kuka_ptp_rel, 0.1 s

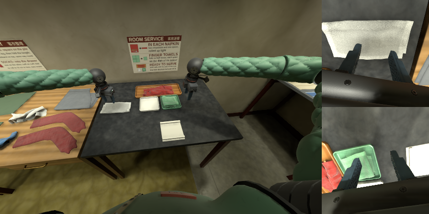R joints 96 57 -103 119 85 -80 -27, 682 -260 963, 6 0 -100, -100 1 -6, 56. L joints 97 53 -111 108 85 -72 39, 758 291 901, 6 1 -100, 28 96 3, 52. Torso joints 676. Base. Head -7 46. Camera 144 -10 1436, 69 -8 -72, -12 -99 0

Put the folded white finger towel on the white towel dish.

R: PTP_REL {A1 -0.02, A2 1.53, A3 -0.13, A4 -0.73, A5 0.69, A6 -0.28, A7 -2.29}
L: PTP_REL {A1 -0.26, A2 -0.58, A3 0.09, A4 -0.69, A5 0.63, A6 -0.15, A7 2.31}
SET_torso({t1 1.2})
